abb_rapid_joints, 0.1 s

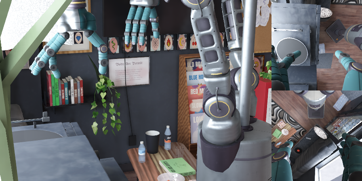R joints -31 12 16 85 -17 98 -44, 452 27 379, 0 0 -100, 0 100 0, 202, tips 0 -119 232, 37 116 235, 0 116 235, -37 116 235. L joints 16 1 -1 82 -19 92 28, 495 526 307, -1 -1 -100, -69 -72 2, 148, tips 0 95 232, 37 -164 206, 0 -81 235, -37 -164 206. Torso joints 406. Camera -424 1817 641, 45 -86 -26, -89 -46 0
T_ROB_R: MoveAbsJ [-30.6,11.6,16.1,85.1,-17.0,98.3,-43.6], vmax, fine, tool0;
T_ROB_R: g_MoveTo 201.7;
T_ROB_R: Set_thumb [0.0,-119.0,232.1];
T_ROB_R: Set_index [36.8,116.3,234.7];
T_ROB_R: Set_middle [0.0,116.3,234.7];
T_ROB_R: Set_ring [-36.8,116.3,234.7];
T_ROB_L: MoveAbsJ [16.2,1.1,-0.8,81.6,-18.6,91.9,28.0], vmax, fine, tool0;
T_ROB_L: g_MoveTo 147.7;
T_ROB_L: Set_thumb [0.0,94.7,231.9];
T_ROB_L: Set_index [36.8,-164.0,206.3];
T_ROB_L: Set_middle [0.0,-81.3,234.5];
T_ROB_L: Set_ring [-36.8,-164.0,206.3];
Set_torso [406.2];

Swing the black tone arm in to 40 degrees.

T_ROB_R: MoveAbsJ [-30.6,11.6,16.1,85.1,-17.0,98.4,-43.6], vmax, fine, tool0;
T_ROB_L: MoveAbsJ [16.6,3.9,-0.7,80.4,-19.1,89.3,13.8], vmax, fine, tool0;
T_ROB_L: g_MoveTo 128.8;
T_ROB_L: Set_thumb [0.0,85.7,231.9];
T_ROB_L: Set_index [36.9,-164.4,206.0];
T_ROB_L: Set_middle [0.0,-69.3,234.5];
T_ROB_L: Set_ring [-36.9,-164.4,206.0];
